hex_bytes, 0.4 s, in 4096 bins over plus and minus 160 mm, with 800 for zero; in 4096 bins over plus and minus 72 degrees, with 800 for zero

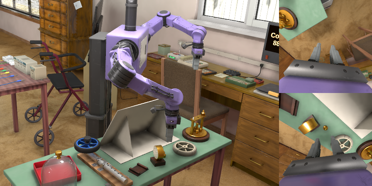R 191 769 1451, 0 100 0, 2 0 100, 37. L 385 564 2015, 1 100 1, -5 -1 100, 32. Base. Camera 884, 2 35 94, 100 -6 0

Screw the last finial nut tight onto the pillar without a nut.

89581895A80180263F9C8800800800800800800A7D800800800
